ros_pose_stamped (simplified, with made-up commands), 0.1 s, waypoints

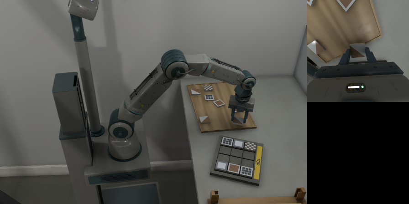R 615 13 63, -1 0 -100, 90 -43 0, 46. Base. Camera 82 -1134 1096, 9 79 -61, 99 -13 -3
pose: {position: {x: 0.6149, y: 0.0126, z: 0.0634}, orientation: {x: -0.845, y: -0.535, z: 0.003, w: 0.001}}
gripper: {position: 0.0462}
base: {forward: 0.0000, left: 0.0000, turn_left: 0.000}

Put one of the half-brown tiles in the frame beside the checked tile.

pose: {position: {x: 0.6070, y: -0.0788, z: 0.0618}, orientation: {x: -0.844, y: -0.537, z: 0.000, w: -0.001}}
gripper: {position: 0.0423}
base: {forward: 0.0003, left: 0.0000, turn_left: -0.001}
